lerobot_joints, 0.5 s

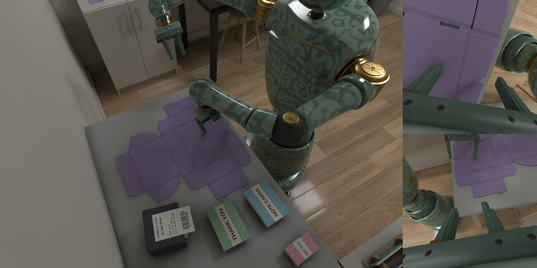R joints 105 73 -88 93 -72 95 -102, 491 -308 157, -2 74 -67, 100 2 -1, 44. L joints 101 10 -94 80 -112 111 -56, 479 8 39, -26 0 -97, -97 0 26, 102. Torso joints 240. Base. Camera 781 513 799, -24 -52 -82, -89 46 -3
{"right_j1.pos": 105.0, "right_j2.pos": 73.0, "right_j3.pos": -88.0, "right_j4.pos": 92.9, "right_j5.pos": -72.3, "right_j6.pos": 95.3, "right_j7.pos": -102.0, "right_grip.pos": 40, "left_j1.pos": 101.3, "left_j2.pos": 10.2, "left_j3.pos": -93.7, "left_j4.pos": 80.4, "left_j5.pos": -112.2, "left_j6.pos": 111.1, "left_j7.pos": -56.0, "left_grip.pos": 93, "t1.pos": 239.7, "forward.pos": 0.0, "left.pos": 0.0, "turn_left.pos": 0.0}

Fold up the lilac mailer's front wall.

{"right_j1.pos": 104.9, "right_j2.pos": 72.9, "right_j3.pos": -88.1, "right_j4.pos": 92.8, "right_j5.pos": -72.3, "right_j6.pos": 95.2, "right_j7.pos": -102.1, "right_grip.pos": 40, "left_j1.pos": 100.1, "left_j2.pos": 13.6, "left_j3.pos": -94.0, "left_j4.pos": 94.9, "left_j5.pos": -124.4, "left_j6.pos": 103.7, "left_j7.pos": -40.8, "left_grip.pos": 98, "t1.pos": 240.2, "forward.pos": 0.2, "left.pos": 0.1, "turn_left.pos": 0.0}
